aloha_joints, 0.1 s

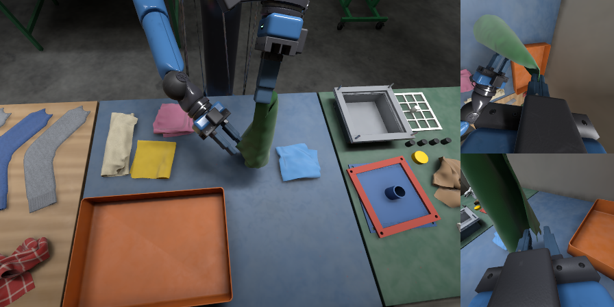R joints -21 -7 90 62 -31 -69, 500 54 188, 61 72 -34, 76 -65 0, 27. L joints -21 3 137 -8 -101 106, 489 88 394, 63 -10 -77, 78 2 63, 2. Torso joints 841. Base. Camera 738 10 704, -39 5 -92, 0 100 6
[-0.374, 0.059, 2.394, -0.139, -1.771, 1.852, 0.02, -0.369, -0.119, 1.567, 1.084, -0.534, -1.204, 0.29, 0.841, 0.000, 0.000, 0.000]

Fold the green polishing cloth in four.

[-0.374, 0.059, 2.394, -0.139, -1.772, 1.854, 0.00, -0.372, -0.114, 1.560, 1.083, -0.530, -1.203, 0.29, 0.841, 0.000, 0.000, 0.000]
